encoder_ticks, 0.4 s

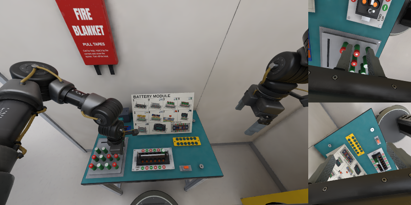R joints 144 54 -126 135 -76 28 -89, 374 -354 375, 0 1 -100, -96 28 0, 110. L joints 95 19 -118 129 -67 -13 108, 370 156 133, 0 0 -100, -100 -2 0, 32. Torso joints 852. Base. Head -2 45. Camera 132 -3 712, 71 -2 -70, -3 -100 0
3687,2658,614,3585,1185,2367,1036,110,3125,2267,710,3520,1290,1903,3275,32,852,0,0,2048,2028,2557

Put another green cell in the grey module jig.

3683,2660,612,3585,1185,2361,1035,110,3061,2364,665,3498,1315,1827,3151,32,855,0,0,2048,2028,2557
